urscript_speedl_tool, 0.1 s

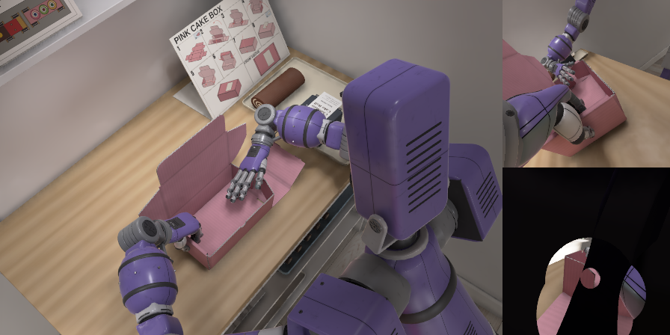R -1 1153 766, 10 80 -58, -58 -43 -69, 30, tips 56 104 74, 27 144 97, 4 154 102, -18 145 97. L -182 1125 592, 3 100 6, -67 7 -73, 4, tips 15 -32 124, 22 -52 123, 7 -52 123, -10 -44 55. Base. Camera 1178, -2 80 60, 100 2 0

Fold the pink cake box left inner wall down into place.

speedl(in_tool([0.000, 0.000, 0.000, 0.00, 0.00, 0.00]), a=5) # right
rq_move(175) # right
set_thumb([0.000, 0.000, 0.000]) # right
set_index([0.000, 0.000, 0.000]) # right
set_middle([0.000, 0.000, 0.000]) # right
set_ring([0.000, 0.000, 0.000]) # right
speedl(in_tool([0.002, -0.001, 0.023, -0.22, 0.00, -0.01]), a=5) # left
rq_move(254) # left
set_thumb([-0.004, 0.015, 0.010]) # left
set_index([0.000, 0.000, 0.000]) # left
set_middle([0.000, 0.000, 0.000]) # left
set_ring([0.000, 0.000, 0.000]) # left
set_base([0.000, 0.000, 0.00])
